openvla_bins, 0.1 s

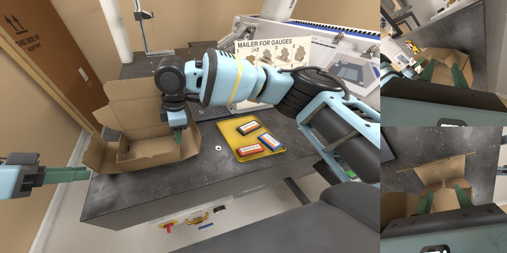R -45 25 445, -1 70 72, 24 70 -68, 53. L -266 114 311, 65 20 73, -75 4 66, 40. Base. Head -14 46. Camera 400, 0 -70 -72

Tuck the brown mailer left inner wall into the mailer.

128 128 128 128 128 128 124 113 128 129 121 127 109 94 128 128 128 128 128
